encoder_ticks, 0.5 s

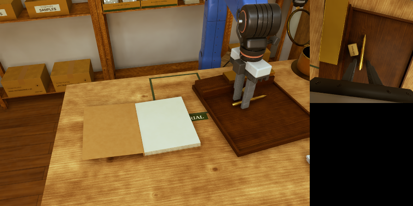R joints -38 -5 97 0 88 -109, 650 232 26, 0 0 -100, 54 84 0, 35. Camera 1325 421 587, -58 -48 -65, -61 79 -4
1610,1993,3151,2050,3049,813,35

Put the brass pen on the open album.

1611,1992,3155,2051,3045,812,0
